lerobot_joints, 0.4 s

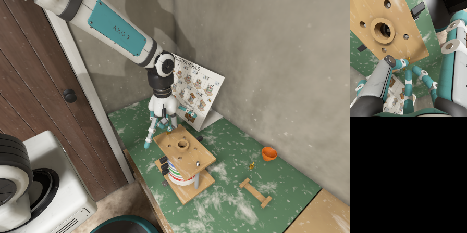R joints 2 12 124 0 44 -88, 480 -15 204, 0 0 -100, 8 100 0, 15, tips 0 -14 145, 110 -36 132, 10 13 145, -10 13 145, -111 -36 131. Torso joints 733. Base. Camera 207 -376 645, 50 56 -66, 71 -70 -6
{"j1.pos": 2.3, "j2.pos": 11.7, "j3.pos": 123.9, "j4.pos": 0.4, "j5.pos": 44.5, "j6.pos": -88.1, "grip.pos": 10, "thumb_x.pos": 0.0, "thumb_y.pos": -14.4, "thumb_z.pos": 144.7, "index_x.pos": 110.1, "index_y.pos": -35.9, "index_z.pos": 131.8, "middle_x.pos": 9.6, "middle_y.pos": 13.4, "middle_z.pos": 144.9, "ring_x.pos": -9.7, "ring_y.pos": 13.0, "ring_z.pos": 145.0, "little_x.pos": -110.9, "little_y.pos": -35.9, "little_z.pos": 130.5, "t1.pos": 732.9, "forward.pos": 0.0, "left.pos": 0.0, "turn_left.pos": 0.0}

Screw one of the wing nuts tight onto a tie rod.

{"j1.pos": 2.3, "j2.pos": 13.3, "j3.pos": 124.5, "j4.pos": 0.1, "j5.pos": 42.2, "j6.pos": -91.3, "grip.pos": 13, "thumb_x.pos": 0.0, "thumb_y.pos": -17.8, "thumb_z.pos": 146.7, "index_x.pos": 113.1, "index_y.pos": -36.9, "index_z.pos": 128.8, "middle_x.pos": 11.6, "middle_y.pos": 15.4, "middle_z.pos": 145.9, "ring_x.pos": -10.7, "ring_y.pos": 15.0, "ring_z.pos": 146.0, "little_x.pos": -112.9, "little_y.pos": -36.9, "little_z.pos": 129.5, "t1.pos": 732.9, "forward.pos": 0.1, "left.pos": 0.1, "turn_left.pos": 0.0}
